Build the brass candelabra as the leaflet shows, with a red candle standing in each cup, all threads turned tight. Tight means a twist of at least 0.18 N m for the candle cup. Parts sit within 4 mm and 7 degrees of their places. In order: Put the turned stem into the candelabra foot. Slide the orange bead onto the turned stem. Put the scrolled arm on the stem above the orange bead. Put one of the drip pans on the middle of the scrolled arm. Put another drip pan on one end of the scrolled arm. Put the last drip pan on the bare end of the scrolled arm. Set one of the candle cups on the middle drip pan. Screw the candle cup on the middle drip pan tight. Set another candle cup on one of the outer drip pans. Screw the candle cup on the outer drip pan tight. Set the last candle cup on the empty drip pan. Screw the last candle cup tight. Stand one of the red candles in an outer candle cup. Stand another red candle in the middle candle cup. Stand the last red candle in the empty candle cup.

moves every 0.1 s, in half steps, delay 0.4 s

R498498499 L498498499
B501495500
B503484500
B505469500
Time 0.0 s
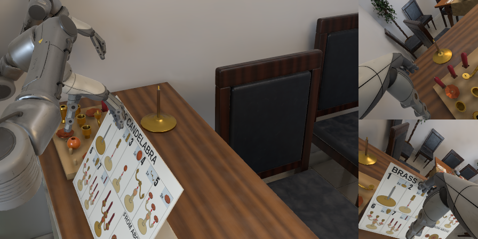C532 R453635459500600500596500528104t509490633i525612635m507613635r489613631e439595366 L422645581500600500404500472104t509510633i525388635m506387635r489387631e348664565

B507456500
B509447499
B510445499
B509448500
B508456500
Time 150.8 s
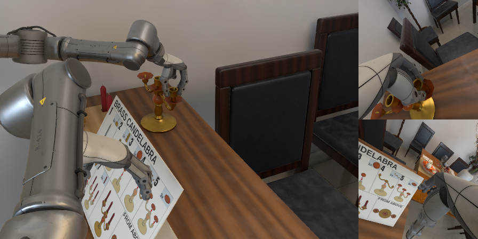C532 R474630393501600501597499525104t509490633i525612635m507613635r489613631e465591301 L501657543499600500415499447025t515471634i526431635m507429635r489456564e391617536

L500498500497574498500t500489497
L500498500499550497500t500489497
Lt500488497
L500496500500506500500t500488498
Lt500488498
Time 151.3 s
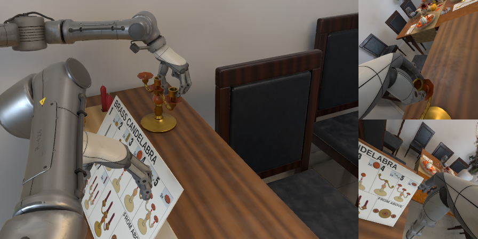C532 R474630393501600500597499525104t509490633i525612635m507613635r489613631e465591301 L501657543499600500407499537025t515471634i526431635m507429635r489454560e393608538

Lt500488497
L498498499t500488497
Lt500488497
Lt500488497
Lt500488497
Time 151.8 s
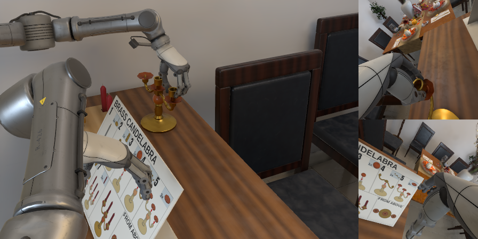C532 R474630393501600500597499525104t509490633i525612635m507613635r489613631e465591301 L501657543500600500418500557025t515471634i526431635m507430635r489454560e398607535

Lt500492498i499504499m500503499
Lt500498500i500501500m500501500
L501498498500496500500t500501500i500499500m500499500
L500498500500478500500
L500498500500452500500i500499500m500499500
L497498501501424498500t500500499i500498500m500498500
L497498498501408498500t500502500i500497500m500497500
L497496493499400497500t500503500i500497500m500497500
L499498494499394497500
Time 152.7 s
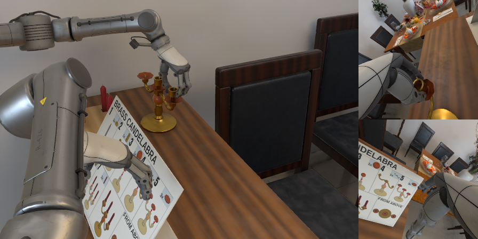C532 R474630393501600500597499525104t509490633i525612635m507613635r489613631e465591301 L501657543499600500414499551028t515473634i526430635m507429635r489454560e397607536

L500500496501394498500t500500501i500498500r500502504
L501498498503394499500t500499500m500499500r500501506
L501498498502392501500i499499500r500501506
L498498499502392501500r500501506
L497498498502394501500r500501505e594508428
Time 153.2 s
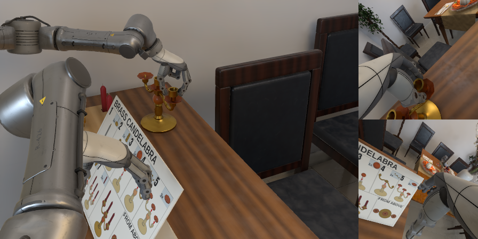C532 R474630393501600500597499525104t509490633i525612635m507613635r489613631e465591301 L501657543500600499405499470034t514475634i526426635m507425635r489454560e388613539

L495496497501398503500t500498500i500502500m500502500r500501504
L496496495502418504500t500499500i500505500m500505500
L496498495502444504500
L495498497501472503500i500502500m500502500
L497498498501494503500t500494499i500501499m500501499
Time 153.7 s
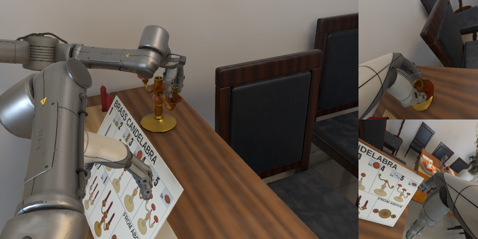C532 R474630393501600500597499525104t509490633i525612635m507613635r489613631e465591301 L501657544501600499473499404034t514475634i525425635m507424635r489456569e405620526

L496498500502520501500t501490498i500503499m499503498r500500497
L497498498500546500500t501487497i499505499m499505498
L497498501500576500500t501489497r500500497e439504558
L497498501500596500500t500490498i499505499m500505499r500500497
L497498501498606499500t500490498r500500497e419488569
